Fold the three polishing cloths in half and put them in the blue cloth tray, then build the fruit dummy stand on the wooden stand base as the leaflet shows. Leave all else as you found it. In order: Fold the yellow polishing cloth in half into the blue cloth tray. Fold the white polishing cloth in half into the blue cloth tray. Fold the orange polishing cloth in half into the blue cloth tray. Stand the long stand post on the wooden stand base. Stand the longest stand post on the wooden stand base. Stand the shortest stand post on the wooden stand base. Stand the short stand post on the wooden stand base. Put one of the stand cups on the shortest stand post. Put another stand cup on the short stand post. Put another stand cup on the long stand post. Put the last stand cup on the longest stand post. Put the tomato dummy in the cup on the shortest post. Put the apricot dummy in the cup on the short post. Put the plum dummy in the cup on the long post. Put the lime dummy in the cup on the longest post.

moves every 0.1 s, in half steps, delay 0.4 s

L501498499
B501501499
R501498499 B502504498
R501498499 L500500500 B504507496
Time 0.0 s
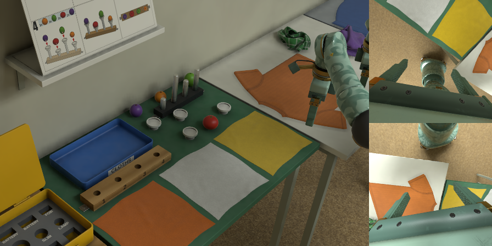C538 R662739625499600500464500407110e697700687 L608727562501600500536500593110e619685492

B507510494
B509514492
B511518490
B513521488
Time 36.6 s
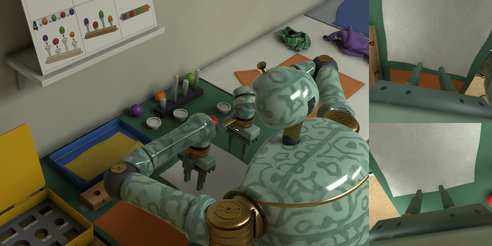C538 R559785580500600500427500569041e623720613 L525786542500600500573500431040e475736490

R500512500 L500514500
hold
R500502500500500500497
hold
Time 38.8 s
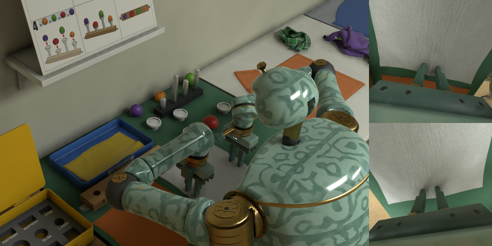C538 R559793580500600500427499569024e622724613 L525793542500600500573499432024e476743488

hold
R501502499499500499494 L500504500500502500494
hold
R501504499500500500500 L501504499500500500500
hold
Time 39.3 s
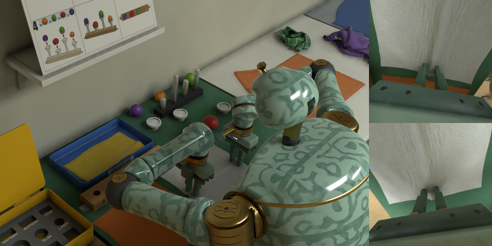C538 R559793580499600500427499569019e622724613 L525793542500600500573500432019e476743488

R501502499500500500496 L501504499500500500496
hold
hold
hold
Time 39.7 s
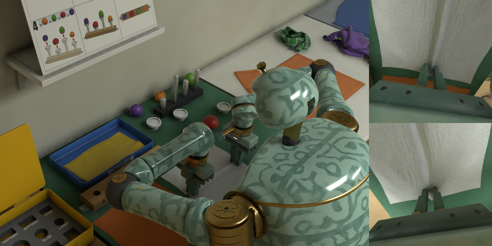C538 R559793580500600500427500569014e622724613 L525793542500600500573500431014e476743489

R503504500499500499497 L501504499500500500497
hold
hold
hold
R503504500500500500495 L499504499500500500495
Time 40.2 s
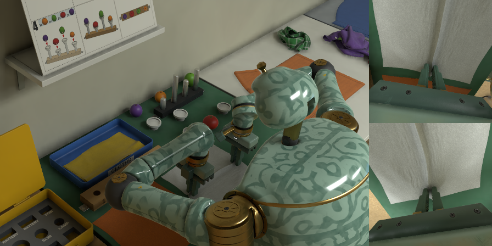C538 R559793580499600500427499569010e622724613 L525793542500600500573500431010e476743488

hold
hold
R501504499500500497500
hold
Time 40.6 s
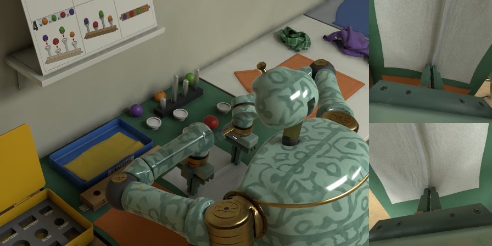C538 R559793580499600500427499569002e622724613 L525793542500600500573500431002e476743488

hold
R503486500 L501486499
R503470500 L500470500
R501456499 L501456499
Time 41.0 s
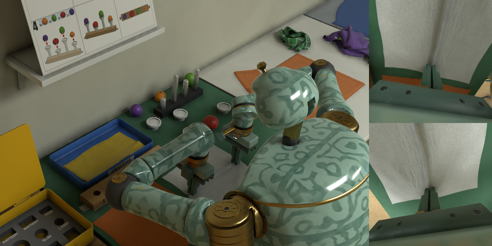C538 R559793580499600500427499569002e622724613 L525793542500600500573500432002e476743488

R501450499 L501450499
R500446500 L500446500
R497446500 L499444501
R494444500 L496442501e497460503
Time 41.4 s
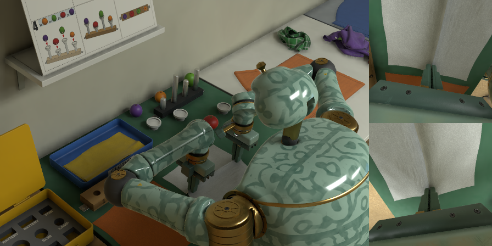C538 R559789580500600500427500569002e623723613 L525789542500600500573500431002e475741489

R493444501 L492442499
R487446503504500504500 L487444501504498504500
R480448504508498509500 L481446503508498509500
R473450505511496512500 L477448504511498512500
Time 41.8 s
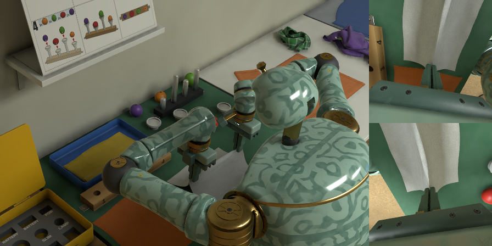C538 R559778580500600500427500569002e624718613 L525778542500600500573500431002e474731490

R468452507512496513500 L471452504511496512500
R464458508512498513500 L466458504511496512500
R458464507512498513500 L460464503512498513500
R453472507512498511500 L453472504512498513500e489488478
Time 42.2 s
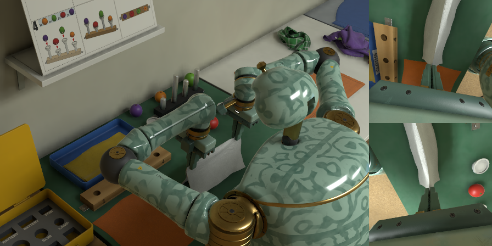C538 R556766581496600504427494568002e623712613 L521766542496600504573506432002e473722489

R449478505512498511500 L449478505509498513500e486500478
R444484507511500512500 L446484505508500512500
R442490506511500512500 L443488505511500512500
R440490505511500512500 L439490503511500512500
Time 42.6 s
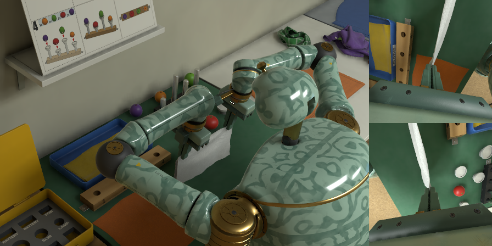C538 R548758582486598512426482565002e619708612 L514758543486598512574518435002e471714486

R440492505511500512500 L439492503509500513500
R442492506511500512500 L439492503509500513500
R442492506511500512500 L440492505511500512500
R440492505511500512500 L440490502511500512500
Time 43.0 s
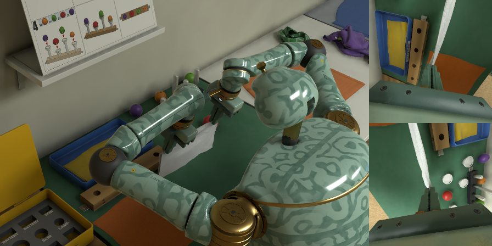C538 R535755584479596519428471563002e610705611 L502755545478596519572529437002e468715480

R440492505511500512500 L440492502511498512500e489526475
R442492506511500512500 L439492503511498512500e491530478
R442492506511500512500 L439492503508500512500
R442492506511500512500 L439490503509500513500
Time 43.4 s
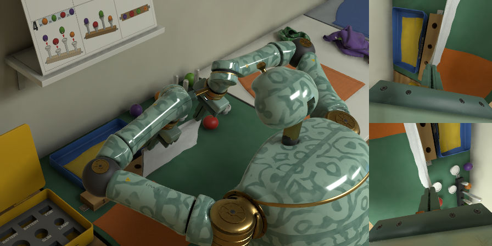C538 R523753585471592526431461561002e601704610 L489753546471592526569539439002e465718474

R442492506511500512500 L439490503509500513500
R442492506511500512500 L440494505511500512500
R441494509511500512500 L440494505511500512500
R444494512511500512500 L442494506511498512500
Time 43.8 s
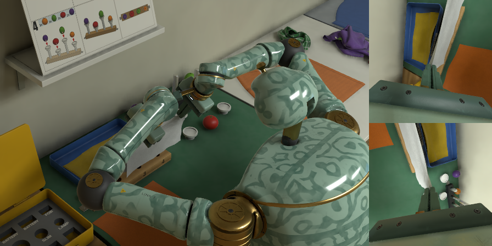C538 R510751586464587532434451558002e592704607 L476751547464588532565548442002e463724469

R444496515511500512500 L443496511508498512500
R445500519508500509500 L444498515506500510500
R448502522507500507500 L445502519507500507500
R450504525507500507500 L446504521507500507500
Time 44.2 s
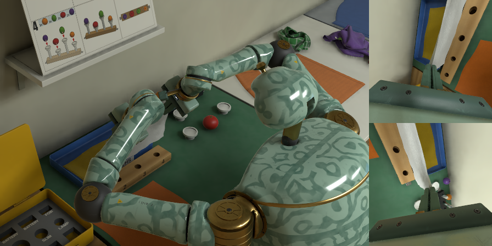C538 R497750587457582538439442554002e584704604 L463750549457582538561558446002e462729464

R450504528507500507500 L448504522505500509500
R450506528505500506500 L447504525505500506500
R451508530505500506500 L447506525505500506500
R453510531505500506500 L450508525505500506500
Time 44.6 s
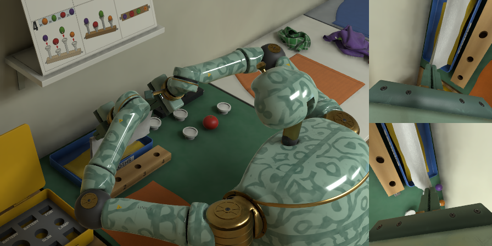C538 R485750591452577542442436551002e577706601 L451750553452577542558564449002e462733463

R454512530505500506500 L452512527507498507500
R458516532505502506500 L456516526
R463522530 L460520525501500504500
R467524529 L465522523
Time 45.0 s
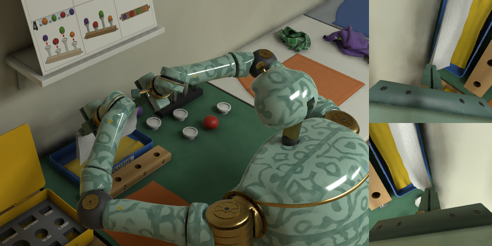C538 R474751597449573544445432548002e571709597 L440752558450574545555568451002e463736465

R473524527 L469524522
R479522524 L475522520
R483520520 L481518517
R492512515 L488510508
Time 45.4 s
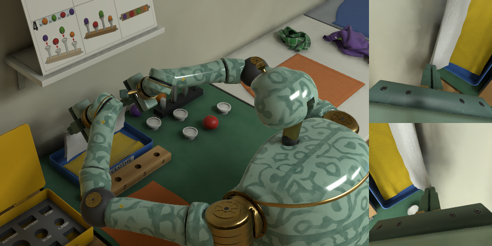C538 R464755602447571546447430547002e565714594 L431755564447571546553570452002e464738469

hold
L501498499
hold
R504500504
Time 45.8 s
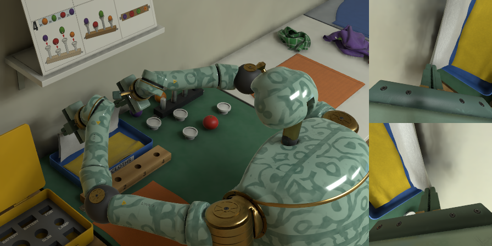C538 R459760607447571546447430547002e561718590 L426760568447571546553570453002e466739473

hold
hold
hold
hold
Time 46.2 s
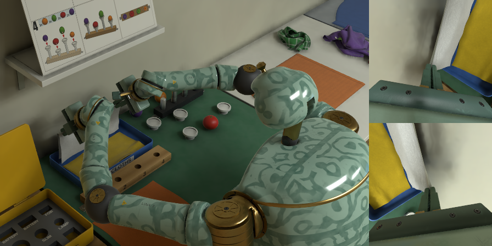C538 R459760607446571546447429547002e561719590 L426760568447571547553570453002e466739473

hold
hold
hold
hold
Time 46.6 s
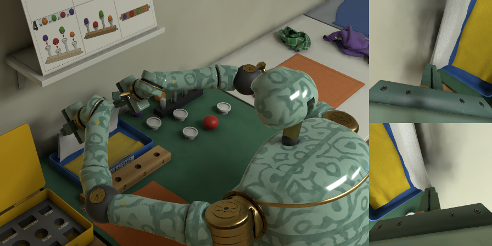C538 R459760607446571546447429547002e561719590 L426760568447571547553570453002e466739473

hold
hold
hold
hold
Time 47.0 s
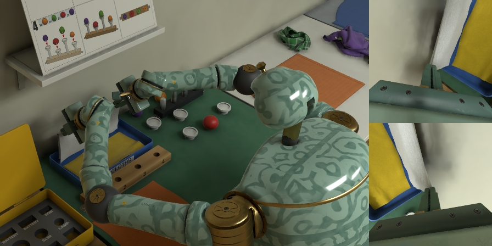C538 R459760607446571546447429547002e561719590 L426760568447571547553570453002e466739473

hold
R505508503 L501508499
R505518503 L501516499
R507524502 L503522497
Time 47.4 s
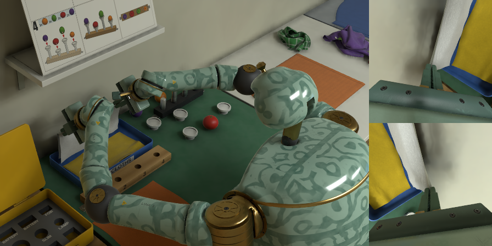C538 R459760607446571546447429547002e561719590 L426760568447571547553570453002e466739473

R508526501501500499500 L506524495
R513528497500500497500 L509528492499500499500
R515530492497502497500 L512528489497500497500
R519530491496502496500 L515528487496498496500
R520528490496500493500 L518526484496498496500
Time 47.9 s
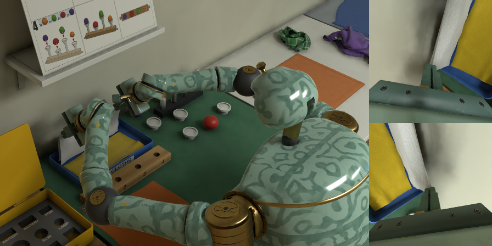C538 R459763607446571546447429547002e561720590 L426763568447571547553570453002e466741473

R522526489496500493500 L519526483495500494500
R522526486495502494500 L519526483495500494500
R524528484493502493500 L519524483495498494500
R525526486493500493500 L521524481493498493500
